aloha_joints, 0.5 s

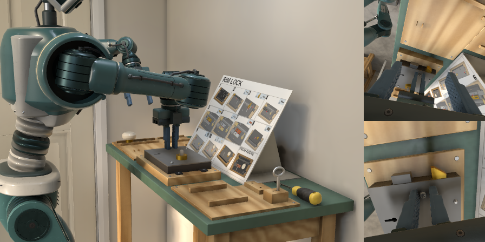R joints 78 1 -90 83 -101 88 167, 411 86 55, 0 2 -100, 99 11 0, 17. L joints 100 84 -97 118 -66 73 130, 373 283 169, 6 -48 -88, 99 14 -1, 69. Torso joints 430. Base. Camera -223 -1515 477, 38 90 -20, 92 -39 0
[1.738, 1.466, -1.697, 2.067, -1.153, 1.270, 2.263, 0.62, 1.368, 0.010, -1.569, 1.451, -1.770, 1.531, 2.908, 0.15, 0.430, 0.000, 0.000, 0.000]

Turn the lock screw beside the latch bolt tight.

[1.738, 1.466, -1.698, 2.067, -1.154, 1.269, 2.263, 0.62, 1.402, 0.006, -1.610, 1.444, -1.725, 1.501, 2.024, 0.15, 0.430, 0.000, 0.000, 0.000]
